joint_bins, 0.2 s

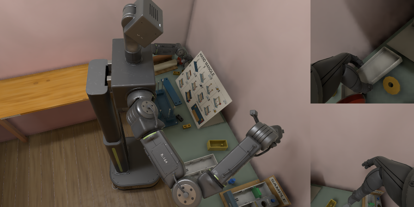R joints 63 67 -41 106 79 -68 43, 552 -281 1319, 9 42 -90, 100 -3 8, 81, tips 13 -11 103, 20 89 104, 5 90 105, -9 34 56, -18 32 50. L joints 1 40 0 67 43 -37 -1, 461 511 873, 0 0 -100, -97 -25 0, 51, tips 13 -7 104, 20 -70 106, 6 -70 105, -8 -33 49, -18 -33 44. Torso joints 927. Base. Camera 65 -600 2050, 8 55 -83, 100 -9 3

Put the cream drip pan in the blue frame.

128 128 128 128 128 128 128 255 128 128 128 128 128 128 128 128 128 128 128 128 128 128 128 120 136 134 144 132 119 132 113 128 128 128 128 128 128 128 128 128 128 128 128 128 127 127 128 128 128 128
